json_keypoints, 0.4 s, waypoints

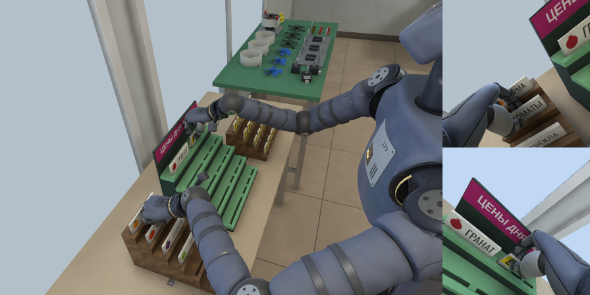R 662 -237 1053, 24 -13 -96, 96 -11 25, 1, tips 15 39 125, 23 55 126, 7 55 126, -10 43 56, -22 42 51. L 677 95 982, 24 -4 -97, -96 13 -24, 18, tips 15 -30 124, 24 -63 125, 6 -64 126, -10 -40 66, -22 -39 60. Base. Camera 333 587 1729, 20 -74 -64, -97 -23 -4
{"right": {"points": [633.3, -221.6, 1168.7, 652.0, -236.2, 1050.6, 671.8, -238.4, 1055.8], "thumb": [15.1, 39.2, 124.6], "index": [23.4, 54.7, 125.7], "middle": [6.7, 54.7, 125.5], "ring": [-9.7, 42.9, 55.8], "little": [-22.1, 42.3, 50.7]}, "left": {"points": [647.9, 99.3, 1098.6, 658.2, 97.3, 977.6, 695.0, 92.4, 986.8], "thumb": [14.9, -30.2, 124.0], "index": [24.0, -63.3, 125.2], "middle": [6.2, -63.9, 125.5], "ring": [-10.2, -40.0, 65.8], "little": [-21.7, -38.8, 59.6]}, "base": [0.0, 0.0, 0.000]}

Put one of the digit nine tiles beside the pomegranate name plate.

{"right": {"points": [636.8, -221.3, 1156.5, 656.2, -237.5, 1038.7, 675.4, -239.7, 1043.9], "thumb": [17.3, 60.6, 115.9], "index": [21.2, 43.9, 121.6], "middle": [5.4, 45.0, 120.5], "ring": [-9.7, 43.1, 55.8], "little": [-21.8, 42.3, 50.6]}, "left": {"points": [648.0, 99.3, 1098.6, 658.0, 97.3, 977.4, 695.3, 92.3, 986.8], "thumb": [14.8, -30.1, 124.1], "index": [23.9, -63.3, 125.2], "middle": [6.0, -64.1, 125.5], "ring": [-10.3, -40.2, 65.3], "little": [-21.5, -38.7, 59.6]}, "base": [-0.1, 0.0, 0.000]}
